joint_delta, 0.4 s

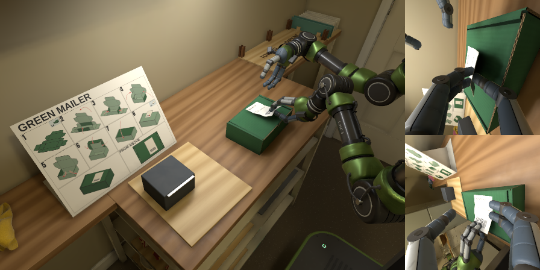R joints 11 22 78 93 -95 99, 620 -106 166, 10 78 -61, -5 -61 -79, 59, tips 0 -39 145, 12 37 146, -12 37 147. L joints -44 3 109 -16 -96 43, 527 -39 109, 88 5 -47, -47 -3 -88, 0, tips 0 7 144, 12 -5 147, -12 -7 146. Torso joints 662. Base. Camera 191 731 720, 49 -55 -68, -74 -67 1

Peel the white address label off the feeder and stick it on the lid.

R408471521469575487501t500500501i500501500m500500500 L499499500501501501500t500493497i500509495m500508496 B500500500
